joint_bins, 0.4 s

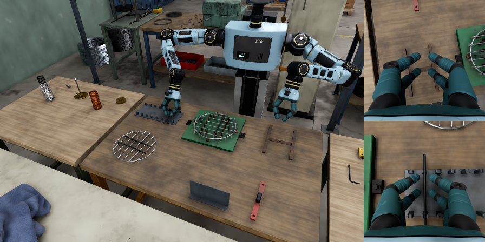R joints 19 88 -43 124 47 -49 145, 464 -363 40, 54 -3 -84, -5 -100 0, 16, tips 19 -16 131, 19 16 131, -19 16 131, -19 -16 131. L joints 49 62 -44 128 -121 84 -48, 491 213 165, 51 -12 -85, -22 -98 0, 14, tips 19 15 131, 19 -15 131, -19 -15 131, -19 15 131. Torso joints 708. Base. Camera 1482 167 871, -72 -32 -61, -37 93 -6

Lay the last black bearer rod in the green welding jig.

128 128 128 128 128 128 128 12 128 133 128 128 124 128 128 125 128 128 132 128 128 128 128 128 128 128 128 32 128 128 128 128 128 128 128 128 128 128 128 128 128 128 128 128
